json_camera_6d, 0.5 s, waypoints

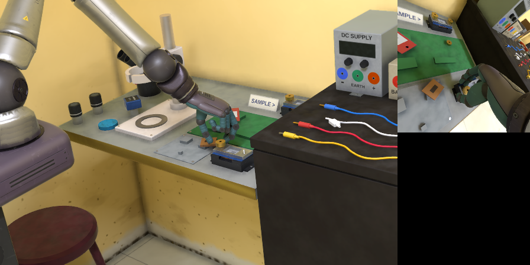R 47 12 1627, 13 90 41, 99 -12 -5, 24, tips 15 27 124, 24 67 126, 6 67 125, -10 40 66, -22 39 60. Camera 742, -13 -90 -41
{"arm": {"position": [0.047, 0.012, 1.627], "rotation": [-0.003, -0.416, 0.909, 0.992, -0.116, -0.049], "gripper": 0.024, "thumb": [0.015, 0.027, 0.124], "index": [0.024, 0.067, 0.126], "middle": [0.006, 0.067, 0.125], "ring": [-0.010, 0.040, 0.066], "little": [-0.022, 0.039, 0.060]}}

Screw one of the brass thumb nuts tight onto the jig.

{"arm": {"position": [0.062, 0.022, 1.602], "rotation": [-0.002, -0.415, 0.910, 0.992, -0.116, -0.051], "gripper": 0.023, "thumb": [0.015, 0.027, 0.125], "index": [0.023, 0.065, 0.125], "middle": [0.006, 0.066, 0.125], "ring": [-0.010, 0.040, 0.066], "little": [-0.021, 0.039, 0.059]}}
